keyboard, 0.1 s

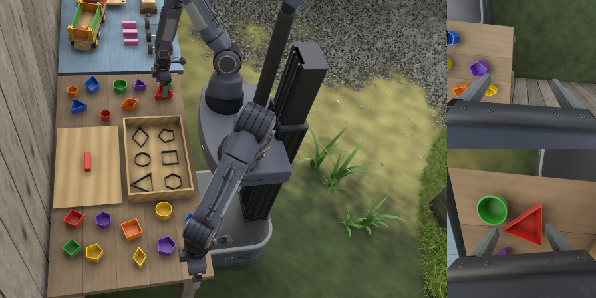R -74 1393 1395, 0 100 0, 35 0 -93, 84. L 87 1236 509, 0 100 0, 19 0 -98, 110. Base. Camera 1439, 11 79 61, 99 -14 0

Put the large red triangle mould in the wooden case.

R> a1 f3
